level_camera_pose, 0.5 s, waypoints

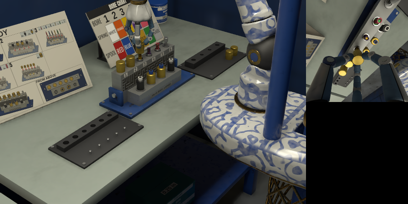R -53 736 1625, 0 100 1, 81 0 -58, 24, tips 0 -18 146, 19 11 146, -17 11 146. Base. Camera 938, 0 52 86, 100 1 0
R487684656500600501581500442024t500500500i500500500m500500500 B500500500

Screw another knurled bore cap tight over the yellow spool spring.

R486687657501600501581500442009t500513494i480489488m518492490
